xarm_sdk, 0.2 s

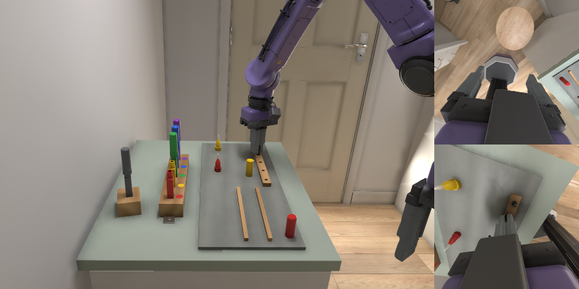R 235 -577 36, 0 0 -100, -99 13 0, 4. L 475 -7 165, 0 0 -100, 0 -100 0, 94. Camera 834 57 421, -54 -74 -40, -82 58 3
right.set_servo_cartesian([234.8, -576.6, 35.8, -180.0, 0.0, -97.2])
right.set_gripper_position(40)
left.set_servo_cartesian([474.7, -6.8, 165.1, -180.0, 0.0, 0.0])
left.set_gripper_position(850)

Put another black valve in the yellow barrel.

right.set_servo_cartesian([236.9, -576.8, 65.6, -180.0, 0.0, -96.7])
right.set_gripper_position(0)
left.set_servo_cartesian([474.7, -6.7, 165.1, -180.0, 0.0, 0.0])
